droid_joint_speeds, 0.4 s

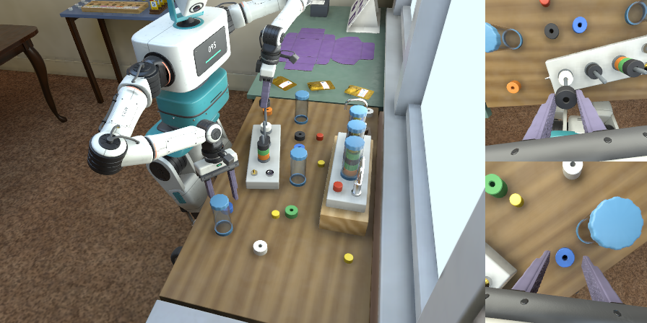R joints 82 73 -109 139 -122 77 -73, 312 -293 51, 14 -9 -99, -56 -83 0, 64. L joints 105 39 -100 131 -73 80 -75, 279 112 183, -13 -4 -99, 27 -96 0, 40. Torso joints 349. Base. Camera 795 -985 946, -38 65 -66, 89 45 -7

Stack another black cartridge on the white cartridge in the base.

[-0.02, -0.02, -0.01, -0.02, -0.02, -0.01, 0.01, 0.50, -0.05, -0.01, -0.04, 0.00, -0.08, -0.04, 0.01, 1.00, 0.000, 0.000, 0.000, 0.000]
